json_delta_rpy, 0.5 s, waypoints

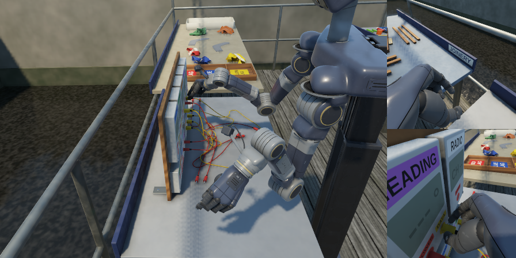R 610 -248 218, 63 12 -76, 27 -96 7, 7, tips 13 34 123, 15 68 126, 7 45 63, -11 43 56, -22 42 51. L 380 461 242, 61 -8 -79, -17 -98 -3, 15, tips 15 -26 124, 15 -68 126, 6 -44 74, -10 -40 66, -21 -39 59. Base. Camera 253 984 809, 23 -82 -53, -97 -25 -3

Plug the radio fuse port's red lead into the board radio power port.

{"right": {"position": {"x": -54.8, "y": -11.9, "z": 38.0}, "rotation": {"roll": 0.2, "pitch": 0.4, "yaw": -0.1}, "grip": 0.16, "thumb": {"thumb_x": 1.1, "thumb_y": -8.9, "thumb_z": 1.1}, "index": {"index_x": 0.0, "index_y": 0.8, "index_z": -1.2}, "middle": {"middle_x": 0.0, "middle_y": -1.8, "middle_z": 9.0}, "ring": {"ring_x": 0.6, "ring_y": -1.2, "ring_z": 8.3}, "little": {"little_x": 0.7, "little_y": -2.8, "little_z": 7.2}}, "left": {"position": {"x": -1.9, "y": -0.5, "z": 0.0}, "grip": 0.14, "thumb": {"thumb_x": 0.2, "thumb_y": -0.1, "thumb_z": 0.0}, "index": {"index_x": -0.1, "index_y": -0.5, "index_z": -0.4}, "middle": {"middle_x": 0.6, "middle_y": 1.2, "middle_z": -1.0}, "ring": {"ring_x": -0.1, "ring_y": 0.1, "ring_z": -0.6}, "little": {"little_x": -0.6, "little_y": -0.1, "little_z": -0.5}}, "base": {"forward": -0.2, "left": -0.1, "turn_left": 0.0}}
